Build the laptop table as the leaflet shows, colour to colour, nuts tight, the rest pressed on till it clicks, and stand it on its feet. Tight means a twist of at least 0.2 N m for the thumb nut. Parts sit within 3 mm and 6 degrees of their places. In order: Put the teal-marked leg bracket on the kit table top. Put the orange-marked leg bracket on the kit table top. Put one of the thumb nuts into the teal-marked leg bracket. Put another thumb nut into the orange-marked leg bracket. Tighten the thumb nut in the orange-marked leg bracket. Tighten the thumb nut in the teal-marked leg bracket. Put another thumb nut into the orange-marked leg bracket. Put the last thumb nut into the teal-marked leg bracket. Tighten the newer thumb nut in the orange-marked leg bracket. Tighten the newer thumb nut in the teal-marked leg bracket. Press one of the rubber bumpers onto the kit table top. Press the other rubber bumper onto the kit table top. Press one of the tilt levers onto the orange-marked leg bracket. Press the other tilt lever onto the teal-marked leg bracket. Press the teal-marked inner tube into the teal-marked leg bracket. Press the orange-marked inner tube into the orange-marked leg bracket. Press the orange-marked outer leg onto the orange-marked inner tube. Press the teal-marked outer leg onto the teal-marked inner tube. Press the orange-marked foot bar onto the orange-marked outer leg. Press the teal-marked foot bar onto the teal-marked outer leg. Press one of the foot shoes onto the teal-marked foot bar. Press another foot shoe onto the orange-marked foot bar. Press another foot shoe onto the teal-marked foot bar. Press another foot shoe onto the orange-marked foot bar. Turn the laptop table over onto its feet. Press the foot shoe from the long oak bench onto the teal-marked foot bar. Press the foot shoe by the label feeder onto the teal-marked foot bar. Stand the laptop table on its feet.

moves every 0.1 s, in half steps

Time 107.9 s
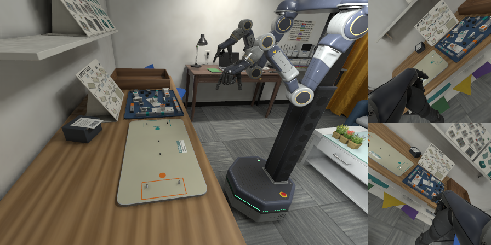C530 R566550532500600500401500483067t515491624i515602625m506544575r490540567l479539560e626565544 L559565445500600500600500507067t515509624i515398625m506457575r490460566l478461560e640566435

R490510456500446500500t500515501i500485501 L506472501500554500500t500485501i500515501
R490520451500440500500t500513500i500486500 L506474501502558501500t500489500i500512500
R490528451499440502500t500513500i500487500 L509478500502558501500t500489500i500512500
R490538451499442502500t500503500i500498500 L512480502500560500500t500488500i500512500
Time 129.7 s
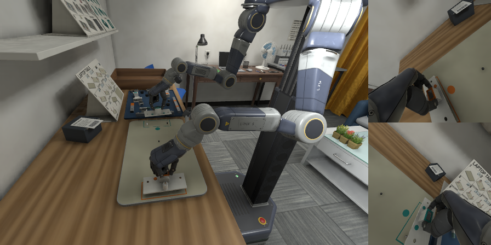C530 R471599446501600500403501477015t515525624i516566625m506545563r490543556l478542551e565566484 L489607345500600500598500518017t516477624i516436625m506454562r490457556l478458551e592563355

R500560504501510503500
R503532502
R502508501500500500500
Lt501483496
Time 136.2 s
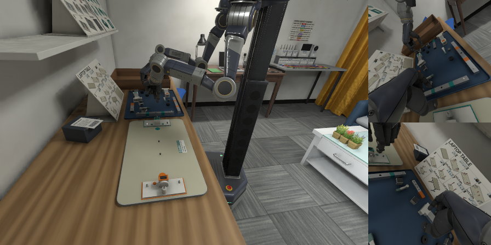C530 R442593534499600502423500436020t515522624i516571625m507544574r490540566l479539559e535563560 L465593469498600498540499408020t515478624i515429625m507456574r490460566l479461560e546559416

B516457481
B513465484
B509473488
B506483492
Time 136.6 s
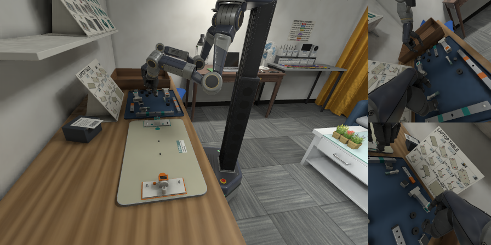C530 R439593554499600502420500440020t515522624i516571625m507544574r490540566l479539559e533563579 L460593488498600498536499407020t515478624i515429625m507456574r490460566l479461560e537559434

B503492497
hold
hold
hold
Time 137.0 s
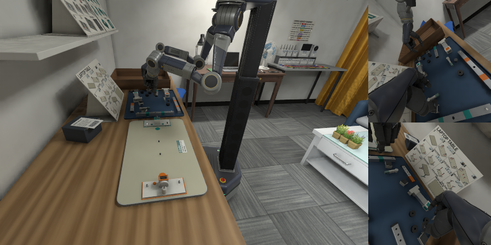C530 R439593555499600502420500440020t515522624i516571625m507544574r490540566l479539559e532563581 L459593490498600499535500407020t515478624i515429625m507456574r490460566l479461560e536559437

hold
hold
hold
hold
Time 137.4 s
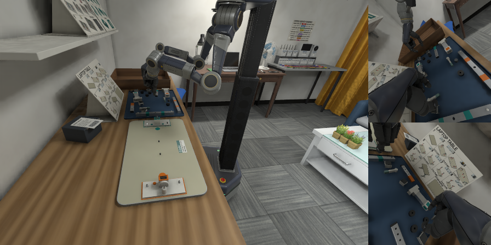C530 R439593556499600502420500440020t515522624i516571625m507544574r490540566l479539559e532563581 L459593490498600498535499406020t515478624i515429625m507456574r490460566l479461560e535559436

hold
R500514491500478500500 L522496519500524500500
R497530485498458499500 L539496540501548498500
R495536484498452499500 L545506548501556498500
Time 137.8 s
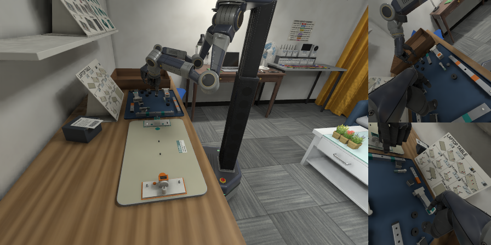C530 R438597553499600501434500425020t515522624i516571625m507544574r490540566l479539559e529561582 L464592496498600499512500401020t515478624i515429625m507456574r490460566l479461560e533557436

R495536484498450499500 L546518549499558497500
R496536482498450499500 L548530549499558497500
R498536483498454499500 L548538549501556498500
R501540489498472499500 L547544547501554498500
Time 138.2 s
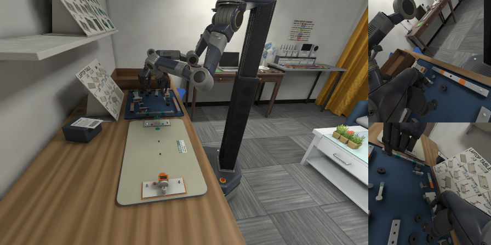C530 R437606549500600500464500407020t515522624i516571625m507544574r490540566l479539559e520556583 L475600507499600500468499405020t515478624i515429625m507456574r490460566l479461560e525556438

R502542497500490500500 L543546542501552498500e458490518
R503526499 L528550527501536498500e471494516
R502506501499500502500 L514548512500516500500e490502515
L507530504e500502509
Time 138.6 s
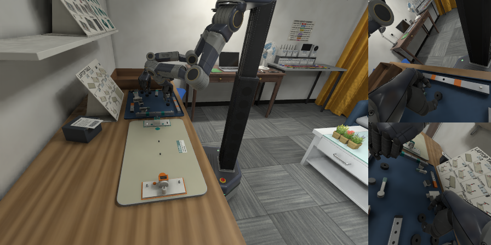C530 R437611549500600500466500406020t515522624i516571625m507544574r490540566l479539559e519555583 L479610512500600500448500415020t515478624i515429625m507456574r490460566l479461560e519555441

hold
hold
L502498501
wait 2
R503512499500508500500 L503512499
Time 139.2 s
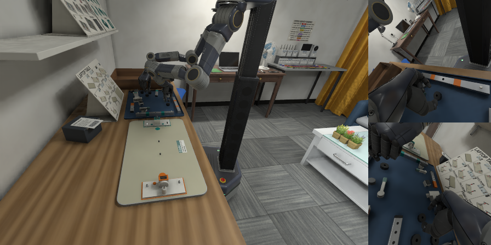C530 R437611549500600500466500406020t515522624i516571625m507544574r490540566l479539559e519555583 L480611512500600500448500415020t515478624i515429625m507456574r490460566l479461560e520555442

R503526499500514500500 L503526499502498501500
R503532499500512500500 L503532499
R502530501 L503530499
R502526501 L502526501
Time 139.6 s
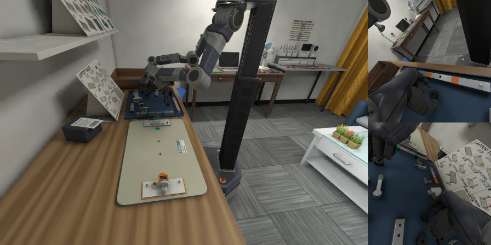C530 R437618549500600500459500409020t515522624i516571625m507544574r490540566l479539559e520556582 L480617512500600501449500414020t515478624i515429625m507456574r490460566l479461560e521556443

R502518501t500504500i500497500 L503520499t500497500i500503500
R503508499t500505500 L503510499t500496500i500504500
R503502499i500497500 Lt500496500i500504500
Rt500504500i500497500 Lt500496500i500504500
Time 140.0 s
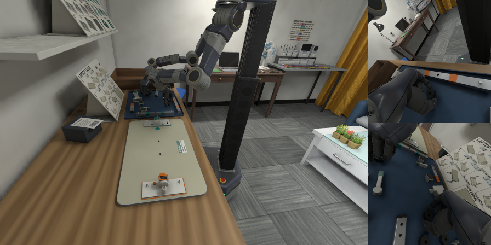C530 R437620549500600500459500409014t515527624i516568625m507544574r490540566l479539559e520556581 L480620512500600500449500414015t515474624i515432625m507457574r490460566l479461560e521557444

Rt500503500i500497500 Li500504500
Rt500503500i500497500 Lt500497500i500504500
Rt500501500i500499500 Lt500497500i501505500
Rt500505499i500495499m500500498r500500499l500500499 Lt500498500i501503499
Rt500507498i500493498m500500497r500500497l501500497 Lt500492498i501509497m500500498r500500498l500500498
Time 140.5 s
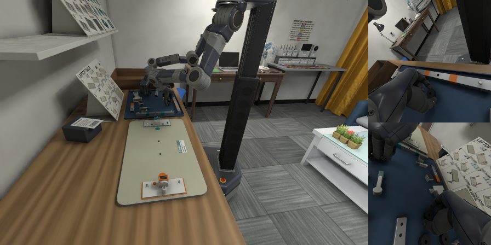C530 R437620549500600500459500409011t515529624i516566625m507544574r490540566l478539559e520556581 L480620512500600500449500414011t515472624i516436626m507456574r490460566l479461560e522557444

Rt500508498i500492498m500500497 Lt501485496i502514495m500500497r500500497
R502494501i501493498m500500497r500500497l501501497 L500494500t502483495i502515495m500500497r500500497l501500497
R502470501m500500497r500500497 L502470501t502483495i502515495m500500497r500500497
R503448502i501493498m500500497l500500498 L503442499500498500500m500500497r500500497l501499497
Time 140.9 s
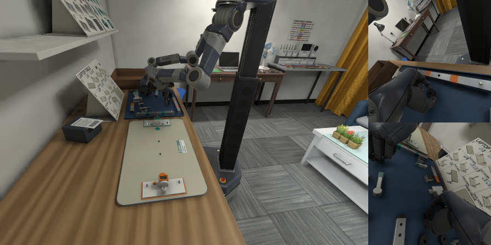C530 R437618549500600500459500409010t515529624i515565625m507544570r490540562l479540555e520556582 L480618512500600501449500414009t515471624i515437625m507456570r490460563l479461557e521557443

R507442508500496500500t501508498m500500497r500500497l500500498 L501426498498492499500m500500497r500500497e496490479
R514446519500488500500i501492498m500500497l500500498 L501420498500482500500m500500497r500500497l500500498e500492479
R528460548500474500500t501509498m500500497r500501497l500501498 L500412500500468500500m500500497r500499497l500500498
R542476576501460498500t501510498i502490498m500500497l500501498 L497408498500456500500
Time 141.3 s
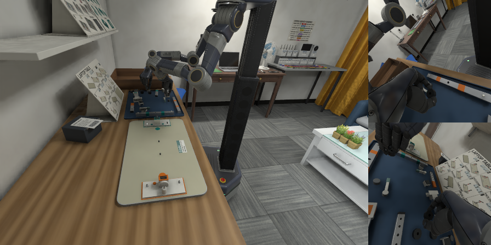C530 R439607553499600500465500406010t515530624i515565625m507544566r490540559l479540553e522557585 L479602512500600500458500409009t515471624i515437625m507456567r490460559l479460554e523556439

R549484589501454498500t501512497i502488497m500500497r500501498 L495412497500450500500m500500497r500499498l500499498
R547486583498456499500t501513496i502487496m500501498r500501499l500501499 L491418495498446499500
R529492550498474499500t501515495i502485495l500501499 L488428493499446497500
R511498517t501516495r499501499 L485438490500446500500m500499499r499499499l500499499
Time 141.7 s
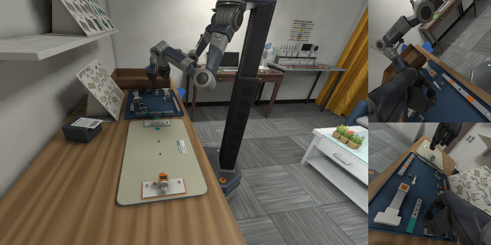C530 R449604571499600499497499400009t515530624i516565625m507545563r490542557l478541551e522555591 L477581511500600500502500400009t515471624i515437625m507456564r490459557l478459552e528557438

R503500502501498498500r499501499 L482448488500444500500e510502499
R501498498 L482458488500444500500
L482468488500446500500r500499499
L481478489500446500500
